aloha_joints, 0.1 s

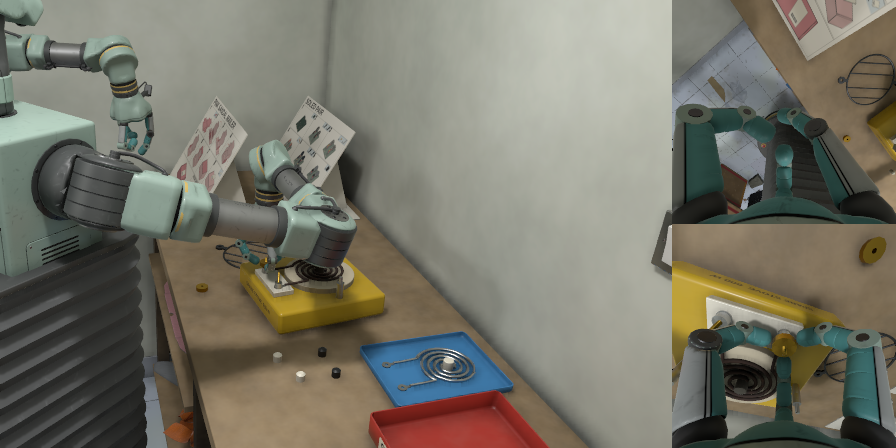R joints 68 41 -70 107 -148 124 152, 479 -207 83, 0 0 -100, 69 72 0, 31, tips 0 -24 133, 20 12 133, -20 12 132. L joints 105 44 -95 107 -123 102 -14, 536 216 239, 26 0 -97, 68 -71 18, 10, tips 0 -1 147, 16 -9 108, -17 -9 108. Torso joints 358. Base. Camera -585 -945 756, 81 44 -40, 50 -86 8
[1.838, 0.767, -1.666, 1.859, -2.148, 1.784, -0.246, 0.07, 0.000, -0.001, 0.147, 0.016, -0.009, 0.108, -0.017, -0.009, 0.108, 1.186, 0.716, -1.214, 1.860, -2.576, 2.158, 2.654, 0.22, 0.000, -0.024, 0.133, 0.020, 0.012, 0.133, -0.020, 0.012, 0.132, 0.358, 0.000, 0.000, 0.000]

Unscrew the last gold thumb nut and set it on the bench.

[1.838, 0.767, -1.666, 1.859, -2.148, 1.784, -0.246, 0.07, 0.000, -0.001, 0.147, 0.016, -0.010, 0.109, -0.017, -0.009, 0.108, 1.139, 0.699, -1.144, 1.859, -2.652, 2.234, 2.978, 0.22, 0.000, -0.024, 0.132, 0.020, 0.012, 0.133, -0.020, 0.013, 0.132, 0.358, 0.000, 0.000, 0.000]
